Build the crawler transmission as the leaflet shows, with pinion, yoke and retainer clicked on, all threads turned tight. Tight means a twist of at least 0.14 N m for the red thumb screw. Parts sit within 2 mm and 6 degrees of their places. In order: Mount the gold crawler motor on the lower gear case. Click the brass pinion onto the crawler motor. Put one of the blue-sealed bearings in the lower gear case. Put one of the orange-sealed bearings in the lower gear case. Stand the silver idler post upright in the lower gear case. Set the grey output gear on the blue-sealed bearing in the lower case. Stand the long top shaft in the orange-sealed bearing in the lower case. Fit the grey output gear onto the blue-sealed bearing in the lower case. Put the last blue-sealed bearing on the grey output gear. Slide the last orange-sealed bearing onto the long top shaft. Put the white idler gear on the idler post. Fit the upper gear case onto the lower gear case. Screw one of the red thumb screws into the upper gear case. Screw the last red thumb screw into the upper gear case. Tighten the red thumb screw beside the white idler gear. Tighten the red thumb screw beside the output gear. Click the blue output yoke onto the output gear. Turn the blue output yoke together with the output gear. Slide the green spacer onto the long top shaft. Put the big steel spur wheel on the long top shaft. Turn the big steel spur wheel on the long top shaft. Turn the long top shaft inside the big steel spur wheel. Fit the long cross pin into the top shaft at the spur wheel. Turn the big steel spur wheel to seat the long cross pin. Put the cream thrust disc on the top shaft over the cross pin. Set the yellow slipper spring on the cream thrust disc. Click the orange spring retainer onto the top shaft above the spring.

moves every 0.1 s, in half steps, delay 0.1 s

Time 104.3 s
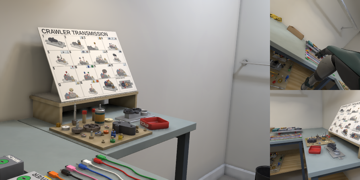C509 R600553424464588470426453452096t515488623i521606624m504606625e588457420

hold
R500498500
Re498500498
R500500500e497502496
R498502500e495502497
R498500498
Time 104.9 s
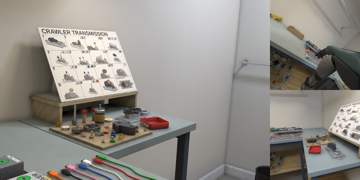C509 R600553424464588470426453451096t515488623i521606624m504606625e587457420

hold
hold
hold
R495480497502500498500
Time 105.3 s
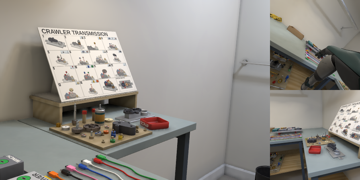C509 R600553424464588470426453452096t515488623i521606624m504606625e587457420

R488458490
R483436485502500498500
R485446487
R492470493
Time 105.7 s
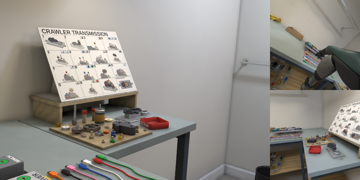C509 R597543422465589471426455451096t515488623i521606624m504606625e586443419

hold
hold
hold
R483494489504500499500
R462484477507500496500
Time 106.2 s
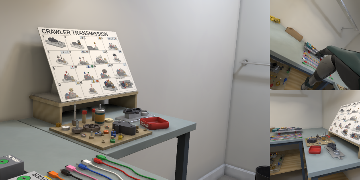C509 R597542421466589471425455451096t515488623i521606624m504606625e586440419

R440472466509500494500
R427464462512502491500
R419456464514502489500
R418450470514504487500
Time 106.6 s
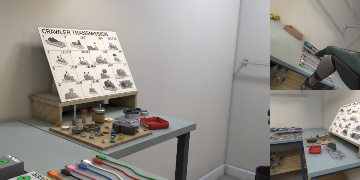C509 R584536415470593478423463448096t515488623i521606624m504606625e588415423

R421444482513506485500
R423438496515510483500
R428438515512514481500
R430438537510518481500
